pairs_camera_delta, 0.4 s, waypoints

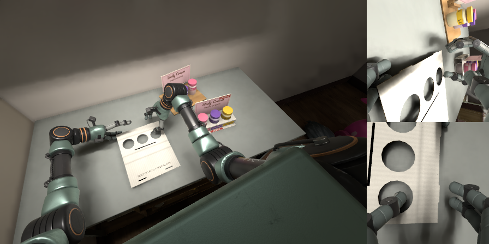R -155 6 774, -53 53 66, -49 -83 28, 58, tips 0 -38 146, 12 37 147, -12 37 147. L -282 33 738, 71 -12 70, 56 -51 -65, 99, tips 0 59 145, 12 -58 146, -12 -58 146. Base. Camera 1463, 0 -59 -81

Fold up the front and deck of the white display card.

R: position x=-8 y=+6 z=-22 rotation rx=-1.7 ry=-3.7 rz=+2.4 grip=+10 thumb thumb_x=+0 thumb_y=-5 thumb_z=+0 index index_x=+0 index_y=+5 index_z=+0 middle middle_x=+0 middle_y=+5 middle_z=+0 | L: grip=-1 thumb thumb_x=+0 thumb_y=+0 thumb_z=+0 index index_x=+0 index_y=+0 index_z=+0 middle middle_x=+0 middle_y=+0 middle_z=+0 | base forward=+0 left=+0 turn_left=+0.0
